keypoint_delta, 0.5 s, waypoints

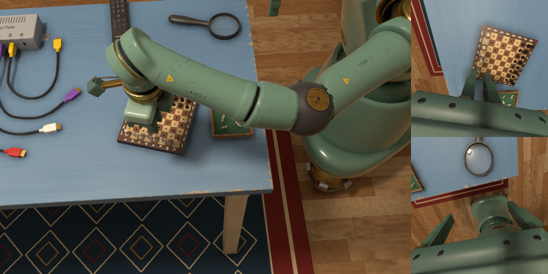R 133 686 735, 0 100 0, -6 0 100, 110. L -117 720 413, 1 100 1, 21 -1 98, 16. Camera 1600, -2 88 47, 100 2 0

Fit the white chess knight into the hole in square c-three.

R500500500500500500500501500 L451536514499500497499500497
